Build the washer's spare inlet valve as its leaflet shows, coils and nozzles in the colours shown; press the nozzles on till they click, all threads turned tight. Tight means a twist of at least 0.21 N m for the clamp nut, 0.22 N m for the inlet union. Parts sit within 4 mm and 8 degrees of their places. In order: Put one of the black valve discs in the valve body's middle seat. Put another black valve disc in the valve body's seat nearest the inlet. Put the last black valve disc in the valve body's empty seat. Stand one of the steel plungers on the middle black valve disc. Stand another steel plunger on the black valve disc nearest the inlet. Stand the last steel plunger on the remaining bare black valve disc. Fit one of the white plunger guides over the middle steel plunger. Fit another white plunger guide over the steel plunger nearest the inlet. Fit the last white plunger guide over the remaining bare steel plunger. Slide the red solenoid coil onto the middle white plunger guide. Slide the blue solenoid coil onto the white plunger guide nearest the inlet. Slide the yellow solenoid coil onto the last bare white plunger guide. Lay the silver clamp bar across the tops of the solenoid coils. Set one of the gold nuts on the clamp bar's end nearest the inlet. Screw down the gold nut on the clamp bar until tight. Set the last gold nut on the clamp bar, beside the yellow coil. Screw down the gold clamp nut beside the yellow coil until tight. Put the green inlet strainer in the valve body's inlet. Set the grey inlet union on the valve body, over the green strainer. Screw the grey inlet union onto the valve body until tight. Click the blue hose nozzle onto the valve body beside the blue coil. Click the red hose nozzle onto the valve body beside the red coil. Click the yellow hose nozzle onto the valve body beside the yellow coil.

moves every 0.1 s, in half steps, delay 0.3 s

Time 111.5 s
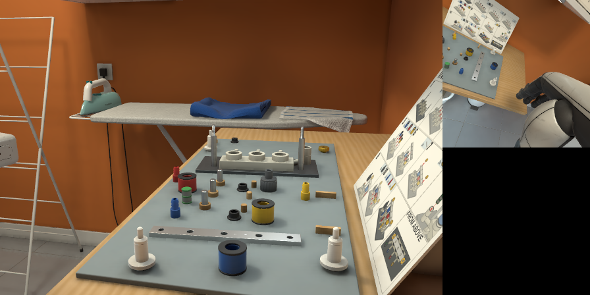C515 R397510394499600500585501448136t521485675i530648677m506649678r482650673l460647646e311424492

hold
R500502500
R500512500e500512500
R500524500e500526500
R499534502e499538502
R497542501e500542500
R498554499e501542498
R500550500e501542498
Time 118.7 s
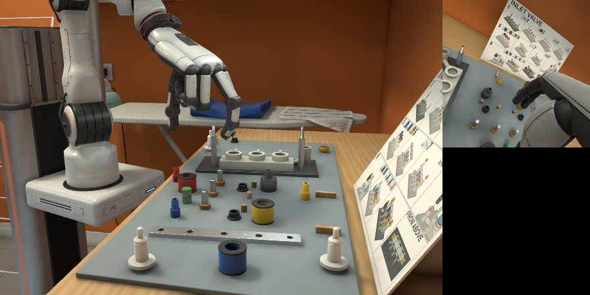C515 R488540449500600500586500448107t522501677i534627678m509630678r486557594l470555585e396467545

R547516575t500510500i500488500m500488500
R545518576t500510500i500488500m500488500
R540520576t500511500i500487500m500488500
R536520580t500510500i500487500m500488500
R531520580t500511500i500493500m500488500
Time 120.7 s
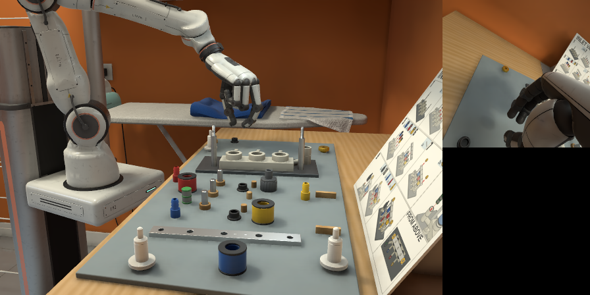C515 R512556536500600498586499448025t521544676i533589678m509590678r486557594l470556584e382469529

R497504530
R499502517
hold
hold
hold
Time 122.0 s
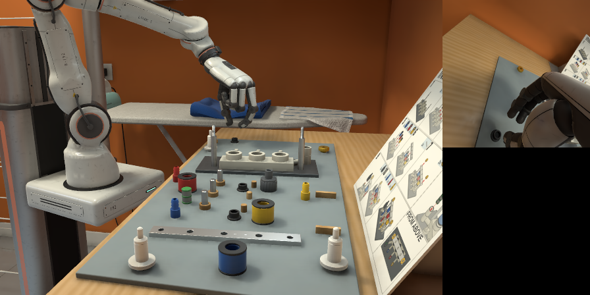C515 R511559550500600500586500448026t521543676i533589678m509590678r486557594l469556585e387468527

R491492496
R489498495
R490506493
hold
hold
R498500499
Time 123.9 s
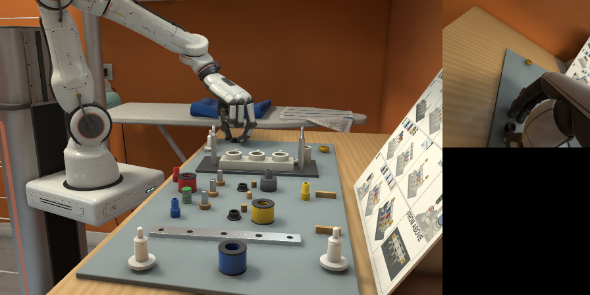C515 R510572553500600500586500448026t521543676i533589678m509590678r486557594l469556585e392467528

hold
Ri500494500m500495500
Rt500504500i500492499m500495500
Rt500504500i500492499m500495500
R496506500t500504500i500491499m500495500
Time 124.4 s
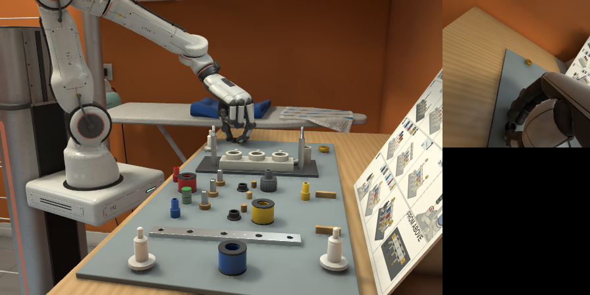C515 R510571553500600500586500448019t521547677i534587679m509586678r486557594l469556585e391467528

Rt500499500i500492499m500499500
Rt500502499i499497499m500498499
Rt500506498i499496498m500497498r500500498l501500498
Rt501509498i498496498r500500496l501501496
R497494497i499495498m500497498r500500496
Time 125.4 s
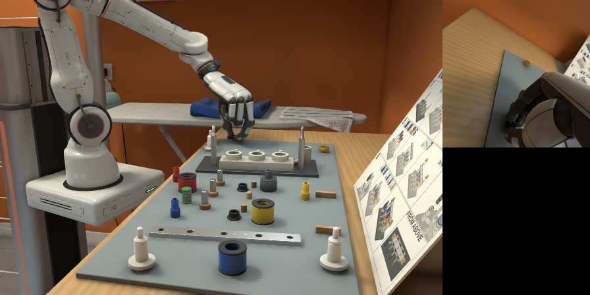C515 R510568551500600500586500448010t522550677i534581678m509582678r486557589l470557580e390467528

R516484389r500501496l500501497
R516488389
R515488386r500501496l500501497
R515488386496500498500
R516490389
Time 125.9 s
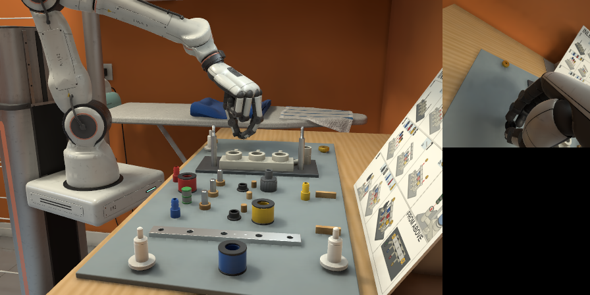C515 R514562526499600501586501450010t522550677i534581679m509582678r486558583l470558575e384468532

R517490391r499502499l500500499
R514490398496500498500
R511490415
R509492433
R506496454498500499500
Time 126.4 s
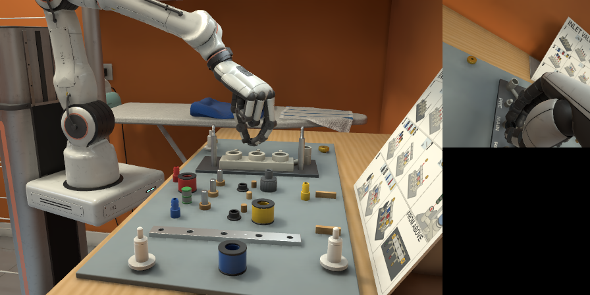C515 R518559496499600501587501450010t522550677i534581679m509582678r486559580l469559573e391467537

R503498470
R500498485
R500498496
hold
hold
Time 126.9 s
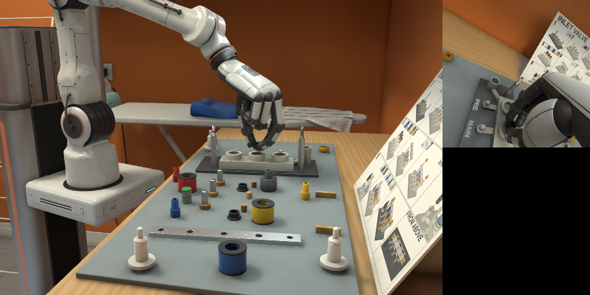C515 R520558482499600501587501450010t522550677i534581679m509582678r486560580l469559572e398466536

hold
hold
R495504502493500497500
R492508503489500495500
R491508505487500494500
R493508506487500494500
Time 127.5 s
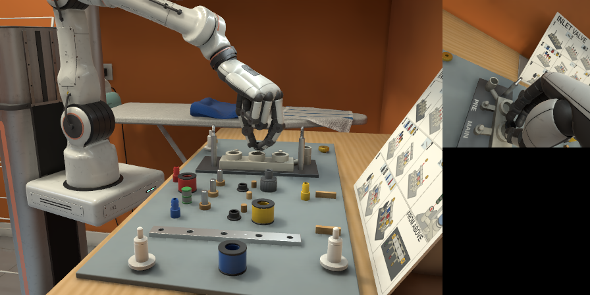C515 R520558482500600500587500450010t522550677i534581679m509582678r486560580l469559572e399466536

R496510505
R497510501
hold
hold
Rt501505499i499497499m500497499r500501499
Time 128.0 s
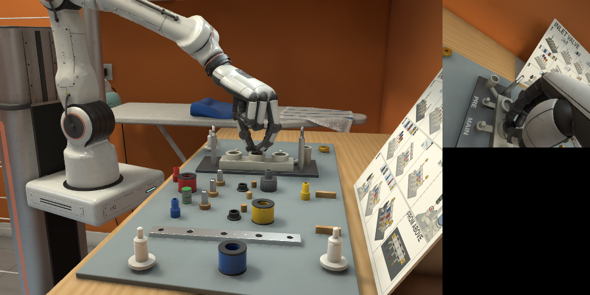C515 R519560483504599490587491451010t522550677i534581679m509582678r486560580l469559572e394467538

Rt500502500i500499500m500499500
Rt500499500i500501500m500501500r500499500
Rt500499500m500502500r500499500
Rt500498500i500502500m500502500
Rt500497500i500503500m500503500
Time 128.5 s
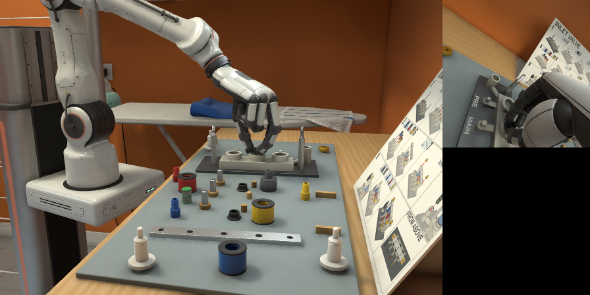C515 R519561483504599490587492451011t521549677i534581679m509582678r486560579l469559572e394467538

Rt500496500i500505500m500504500
Rt500496500i500505500m500503500
Rt501496500
Ri500501500
Ri500499500
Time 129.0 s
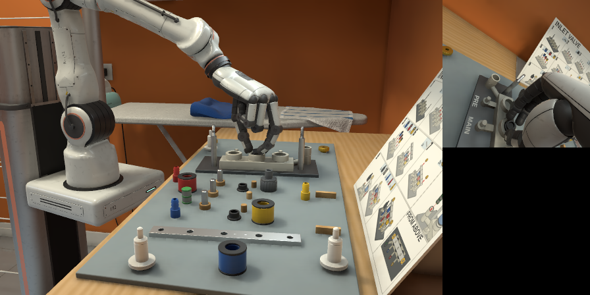C515 R519561483504599490587492451018t521546677i534585678m509586678r486560580l469559572e394467538

Rt500501500
Rt500503500i500501500r500500504l500499502
Ri500501500r500499505l501497507
hold
R498496499t499498500i500503500m500503500r500499503l501499505
R497480492500504500500t499497500r500499503l501499505
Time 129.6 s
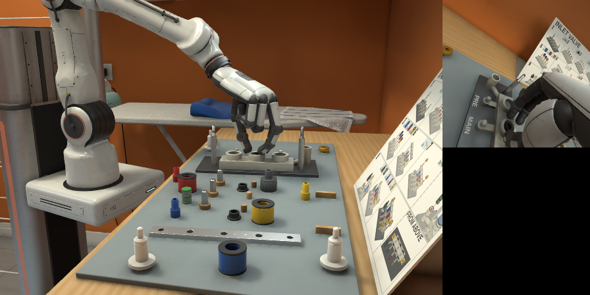C515 R519561483504599490587492451021t522545677i534587678m509587678r486559582l468559573e394467538

R494466480500510500500i499502500
R487464448502518501500t500499500r500500503
R478476419504528502500r500500503l500500502
R474490402504536502500r500500503l500500502
R472498394504542502500r500500503
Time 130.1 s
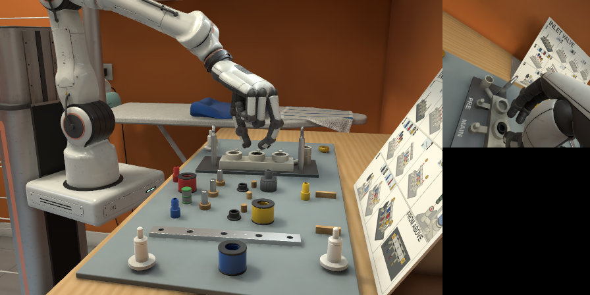C515 R518556479504599490584492446026t521543677i534590678m509590678r486558588l470555582e393467538

R472502393504544500500r500500503l501500501
R472502393502546501500
R471502392502548501500r500499502
R471502392502548501500
R471504396502544501500
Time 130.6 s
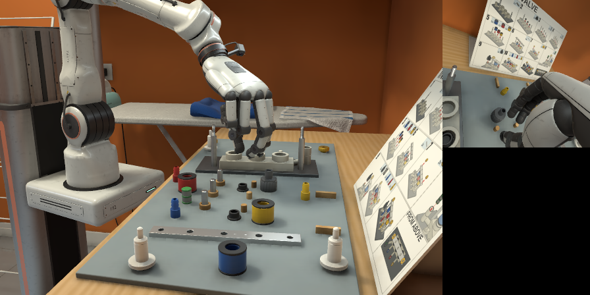C515 R510555450500600496556497417026t521543677i533590678m509590678r486558593l470555585e404466534

R473504402500540500500
R477502417500530500500
R480502429500524500500
R484502444497516501500
R489500462497510501500
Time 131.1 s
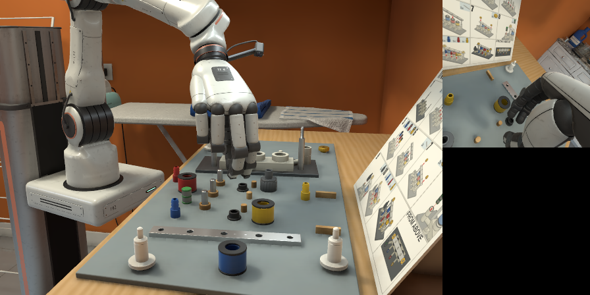C515 R503555426500600500523500403026t521543677i533590678m509590678r486557594l470555585e414467525

R493498481
hold
hold
hold
hold
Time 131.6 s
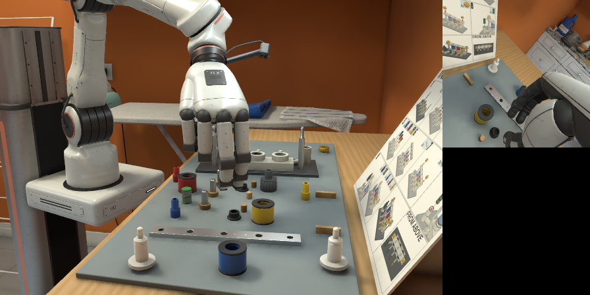C515 R500556415500600501512501401026t521543677i533590678m509590678r486557594l470555585e419469518

hold
R499498502
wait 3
R507524503
R515550505500502500500
R512564503
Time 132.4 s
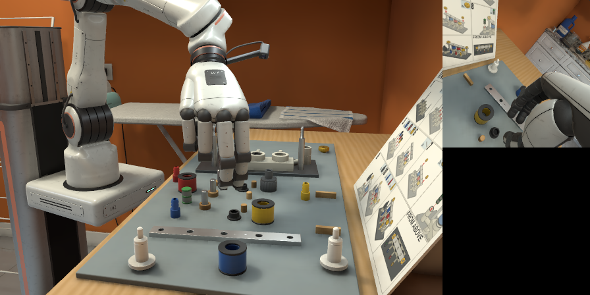C515 R500556415500600500513500401026t521543677i533590678m509590678r486557594l470555585e419469519

R505558503
R501544503
R499530502
R497514501
hold
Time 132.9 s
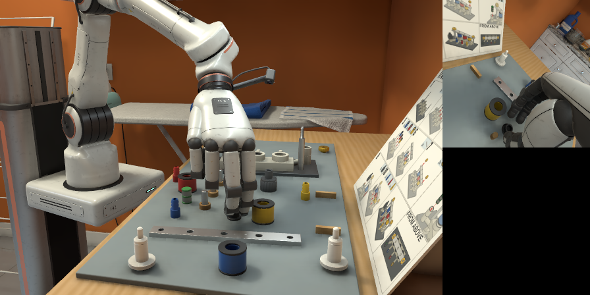C515 R503569415500600500512500401026t521543677i533590678m509590678r486557594l470555585e423470516

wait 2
Rt500505500i500494500m500495500
hold
Rt500506500i500493500m500494500
Rt500507499i500493499m500494499
R498504499t500507499i500493499m500494499
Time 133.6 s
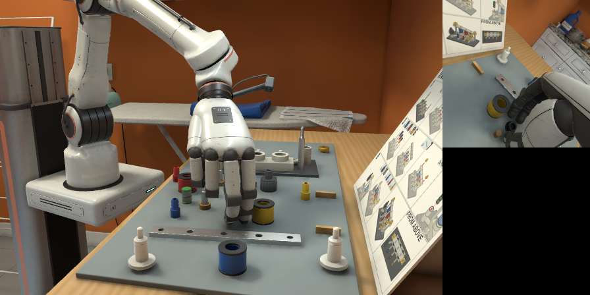C515 R503572415500600500512500401025t521543677i533590679m509589678r486557594l470555585e424470515

Rt500508499i500494500m500495500
Rt500508499i500495500m500496500
Rt500505499i500499500m501500500
Rt500509498i499499499m500499499r500500499l500500499
Rt501512496i499498498m500497498r500500496l501500496
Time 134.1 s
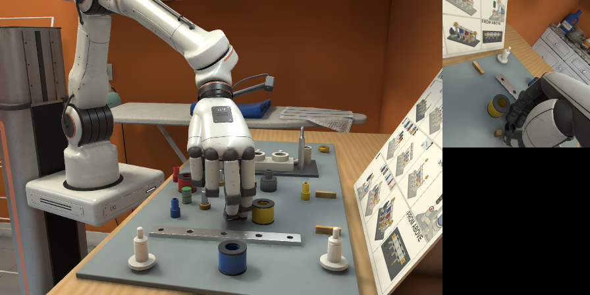C515 R503571416500600500512500401013t521545678i534579678m509580678r486557594l470555585e424470515

R498494499
R498474499t501512497i500495499m499495498r500500496l501501496
R501448507t500509498m499494498r500500496l501501496
R506426520i499493498r500500496
R518432543m500493497r500501496l500501497
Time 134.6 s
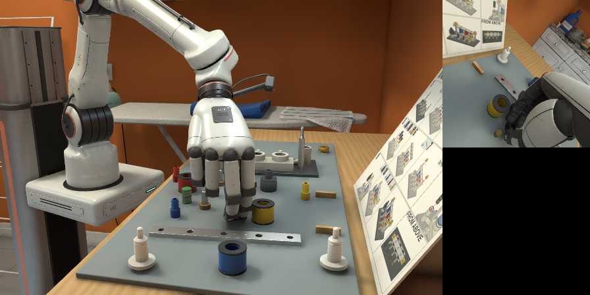C515 R503571416500600500512500401010t522548677i534579678m509581678r486557590l470555582e424470515

R531456571500498500500i498495498r499501496l500501497
R541480592
R544492600t501509498i499496499m500494497r499501496l500501497
R543502597
R545504598
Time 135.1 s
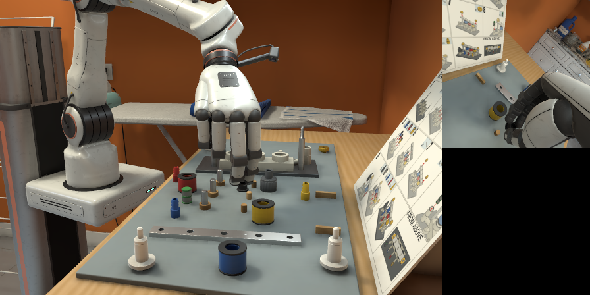C515 R507557424500600499512499401009t521549677i534577678m509580679r486557585l470557577e420468521

R544504600504498502500r500502498l500501498
R544504602
R542504596
R541506594504498500500r499502499
R539504584
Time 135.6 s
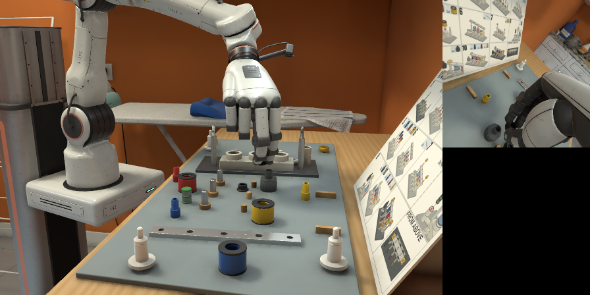C515 R520556451500600499513499401009t522549677i534577678m509580679r486558581l469558573e419468527

R532504574
R524502557
R517502541
R511500525
R504498511
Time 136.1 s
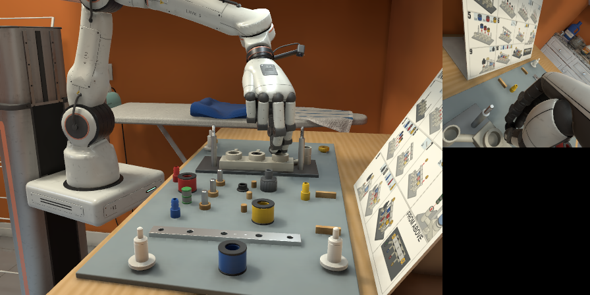C515 R531557476500600499514499401009t522549677i534577678m509580679r485561579l469559572e424468530

R501498503
hold
hold
hold
hold
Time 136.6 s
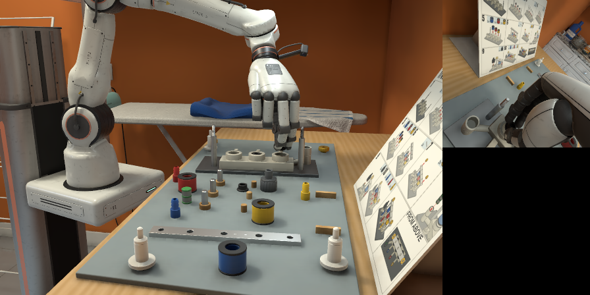C515 R534558480500600500514500401009t522549677i534577678m509580679r485561579l469559572e425469530

hold
R496498498
hold
R496498498
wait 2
R499502502494500504500
R500504504487500509500m500493496
R504506506486500511500
R503506503486500511500
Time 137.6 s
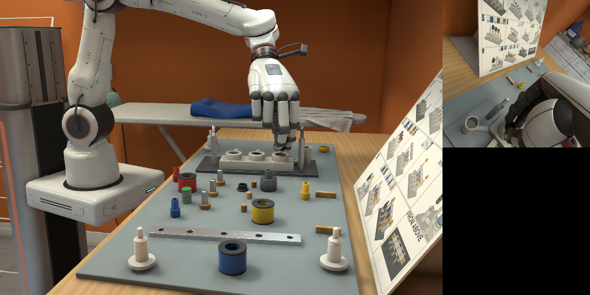C515 R534558480500600500514500401009t522549677i534577678m509580679r485561579l469559572e425468530

R499510502
R497514501
R498510499
hold
hold
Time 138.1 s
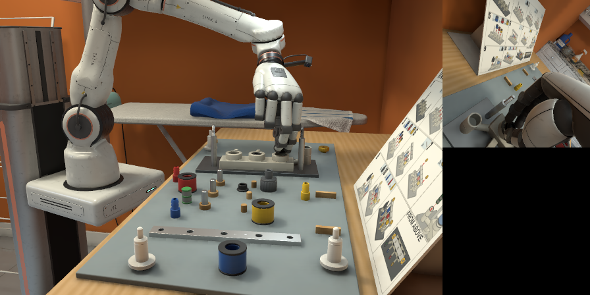C515 R534560481492599489514491401009t522548677i534577678m509579677r485561579l469559572e430470531

Rt500507498i499497498m499496498
Rt500502500i500499500m500499500
Rt500499500i500501500m500501500
Ri500501500
Rt500498500i500502500m500502500
Rt500497500i500503500m500502500
Rt500494500i500508500m500506500r500499502l500499502
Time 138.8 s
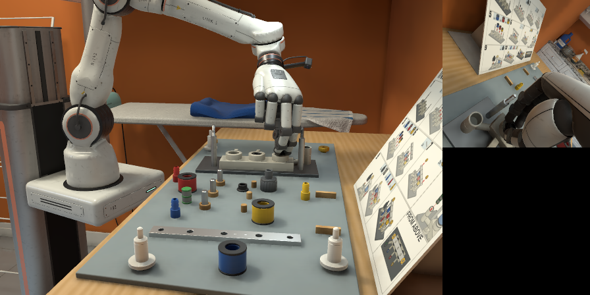C515 R534560481492599490514491401010t522548678i535578678m509580678r485561579l469559572e431470531

Rt500496499i500510500m500506500
Ri499510500m500504500r500497509l501497507
Rt500501499i499503500r500498506l501499504
Rt500503500i500499500l501498508
Rt499504500r500500503l501499506
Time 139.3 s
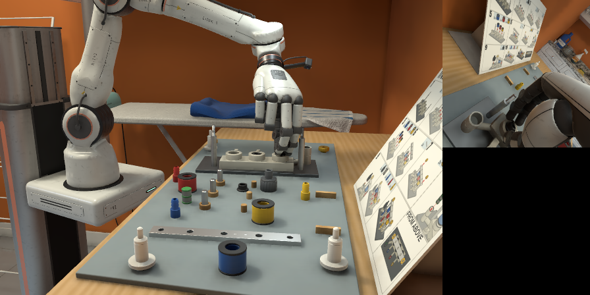C515 R534561481492599490514491401022t522542677i534585678m509586678r485560581l468558574e431470531

hold
Rr500500503
Rr500500503l501500501
R496496498t500497500i500503500m500503500r500500503l501500501
R494482495r500500503
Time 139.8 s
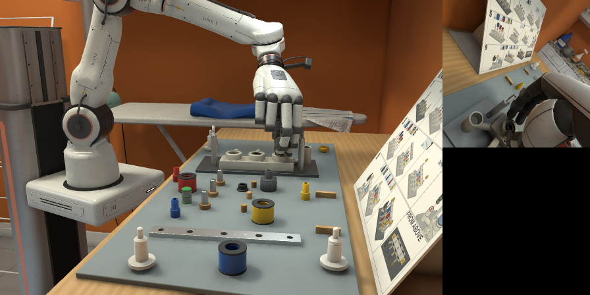C515 R534561481492599490514491401021t521545677i534587678m509587678r486558589l469555583e431470531

R486468487501502498500
R468466465503506497500
R449476443506508496500
R436488429507510494500
R433496425507512494500
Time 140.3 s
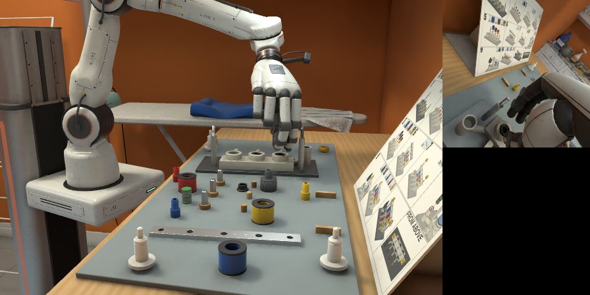C515 R532557479492599490513491401026t521543677i534590678m509590678r486558593l470555585e429469531

R434500428505512494500
R439502432505510494500
R446502440503508495500
R456502451502508496500
R466502464501506498500
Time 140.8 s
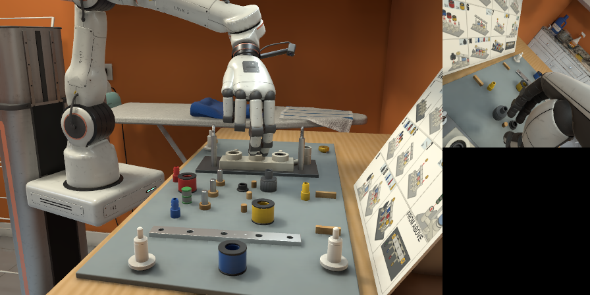C515 R516555460497600498503498400026t521543677i534590678m509590678r486558593l470555585e417467529

R477502474
R488500488
hold
hold
hold
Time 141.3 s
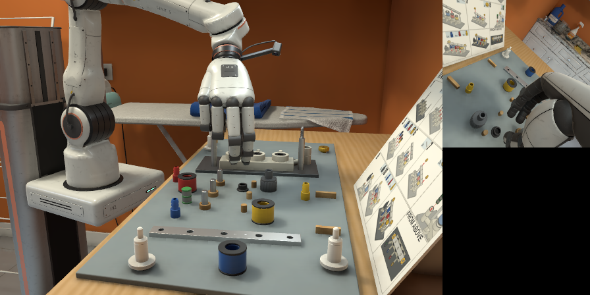C515 R507556450500600500499500400026t521543677i534590678m509590678r486558593l470555585e412466529

hold
hold
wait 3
R506526501
R513552500
R512564499
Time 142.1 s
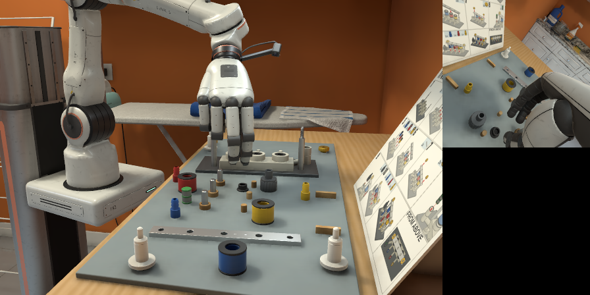C515 R506556450500600500499500400026t521543677i534590678m509590678r486558593l470555585e412466529

R504554500
R499544502
R499532502501502498500
R498514499
R498504499
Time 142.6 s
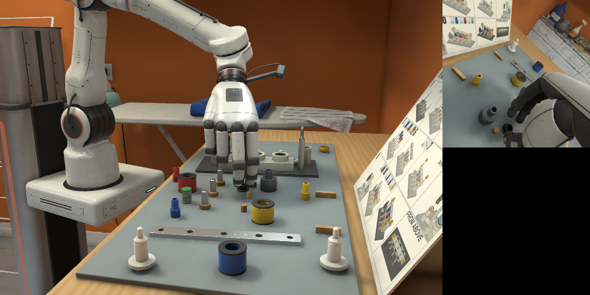C515 R509569450499600500499500400026t521543677i534590678m509590678r486558593l470555585e418467527

Rt501500500
R497504501
Rt501503500i500497500m500498500
Rt501505500i500495500m500495500
hold
Rt501506500i499494500m500495500
Rt501506500i500495500m500495500
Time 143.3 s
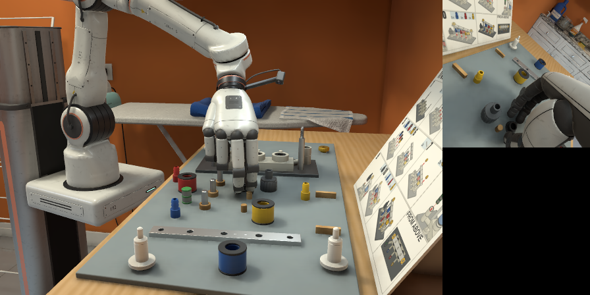C515 R509572450500600500498500400026t521543677i534590678m509589678r486558593l470555585e419467526

Rt501507500i500495500m500495500
Rt501508499i500494500m500495500
Rt501509499i500494500m500495500
Rt501510499i500494500m500495500
Rt501507498i499498499m500499499
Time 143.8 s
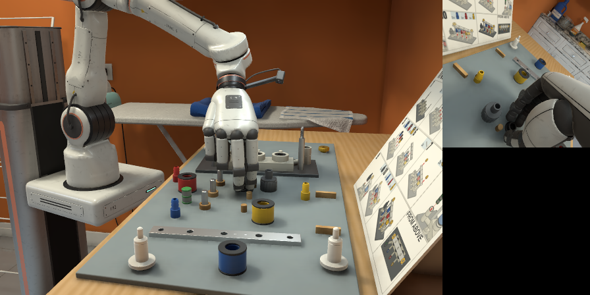C515 R509571451501600501498501400014t520545678i534581678m509581678r486558593l470555585e419467526

Rt501511497i499498499m499498498r500500498l500500498
Rt502514496i499497498m499497497r500500496l501500496
R497504497r500500496
R496490498497498501500m500496499r500500496l501501496
R497472503497494501500i499496499r500501496l501501496
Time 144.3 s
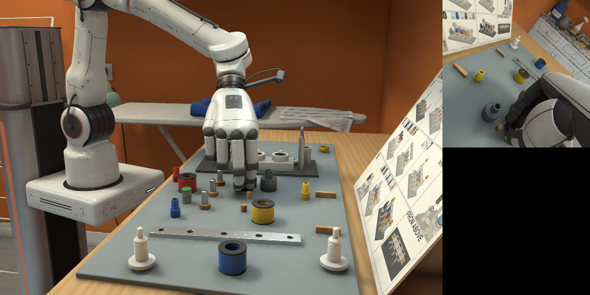C515 R509571451501600501498501400011t520546678i534578678m509579678r486558592l470555584e419467526

R495454524498488499500t501510497i498493498r500501496
R493448548500480500500m500496498r500501496l500501497
R491456573500472500500r500501496l500501497
R490468588500466500500
R489482590500466500500r500501496l500501497
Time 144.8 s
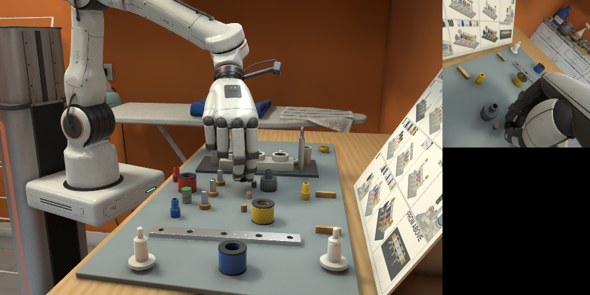C515 R509565454500600500504500400008t521550677i534580679m509579678r486558586l470557578e415467528

R491490582502470501500
R492492571504476502500
R493492558503482499500r499502498l500501499
R495496544503488499500
R497498531504492502500
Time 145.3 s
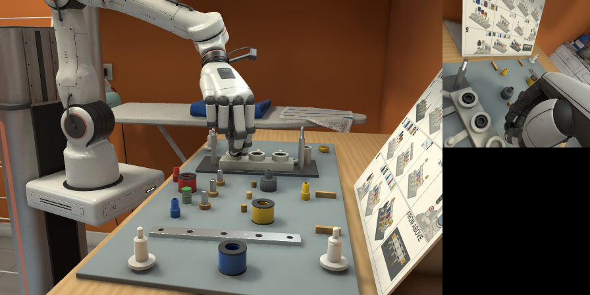C515 R507559476500600498533499405009t520549677i534579679m509578678r486559580l469558573e397466536

R500498515
R500498504503498499500
hold
R498500499
hold
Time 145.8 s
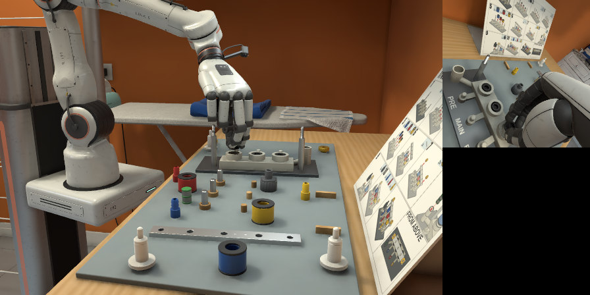C515 R506558485500600499541499409009t520549677i534579679m509578678r486561579l469559572e390467537

R499502502497500503500
R498502504489500504500
R500502504487500505500
R498504504487500505500
R498504504489500506500
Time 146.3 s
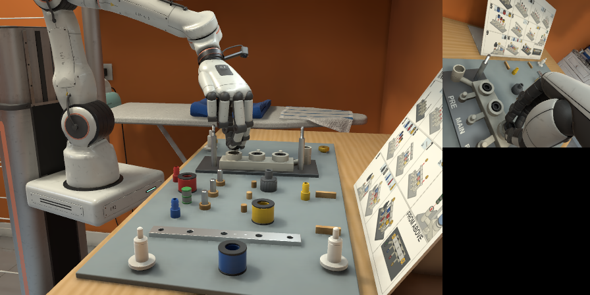C515 R506558485499600498541498409009t520549677i534579679m509578678r486561579l469559572e390467537

R498504504489500504500
R499510502
R500516500
hold
hold
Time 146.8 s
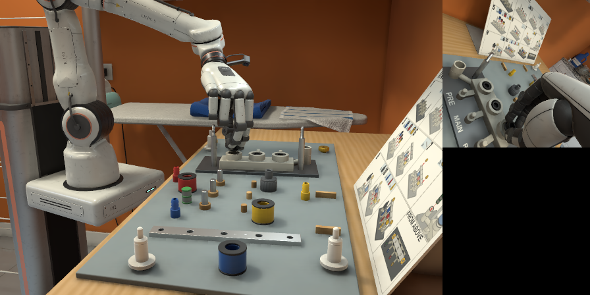C515 R506559486495599486541490409009t520549677i534579679m509578678r486561579l469559572e392467535

hold
Rt501505499i499497499m500498499
Rt500499500i500499500m500499500
Ri500501500m500501500
Rt500498500i500502500m500502500
Rt500498500i500503500m500503500
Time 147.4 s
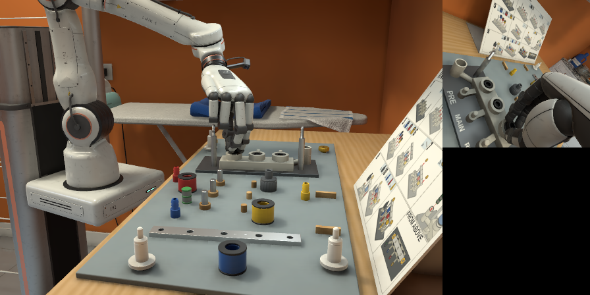C515 R506560486495599486541490409009t520549677i534579679m509579678r486561579l469559572e393467535

Rt500497500i500503500m500503500
Rt501495500i500509500m500507500r500500504l501498503
Rt501496499i499509499r500498505l500498504
Rt502497499i499506499m500504500r500497510l501497508
R498500499t501500499i500500499l500499505
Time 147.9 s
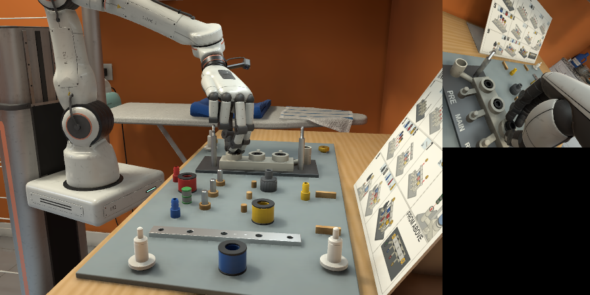C515 R506561486495599487541490409016t520545677i534582679m509582678r486561579l469559572e393467535

Rt500503500i500498500r500500505l501500503
Rr500500503l501500502
Rr500500503l501500502
Rt500502500i500499500r500500503l500500502
Rr500500502l500500502
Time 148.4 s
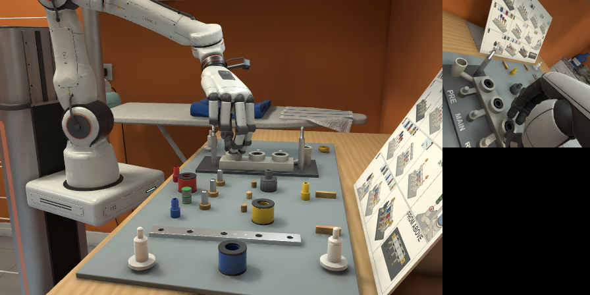C515 R506561486495599487541490409023t521544676i534588678m509587678r486558590l469557580e393467535

R500488500r500499502
R500470500l501499502
R497448497
R494428493
R487434472501500498500
R475462440501502494500
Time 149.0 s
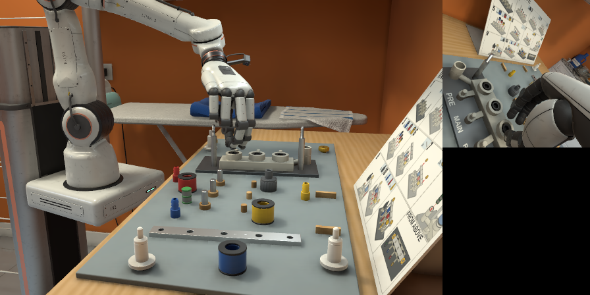C515 R506557486495599487541490409020t521546677i534587678m509587678r486557594l469556584e392467535

R467494419502502492500
R464512415502502490500
R469520424502502492500
R472522436499502493500
R479518451498502495500
